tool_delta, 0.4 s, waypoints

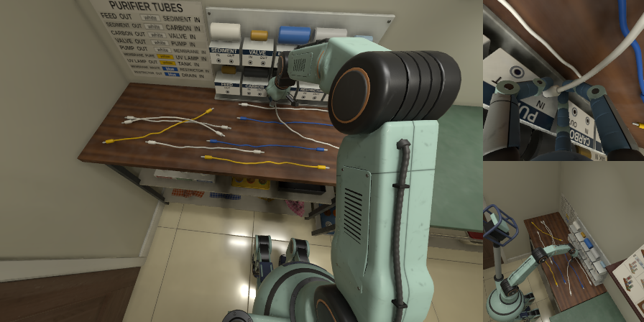R 140 514 616, -6 89 45, -97 5 -23, 11, tips 0 -26 142, 7 2 145, -6 3 145. Base. Head 6 60. Camera 566, 0 87 50, 100 0 0

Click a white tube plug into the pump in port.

R515512436503500506492t500507497i496500498m502500499 B500500500 E500500
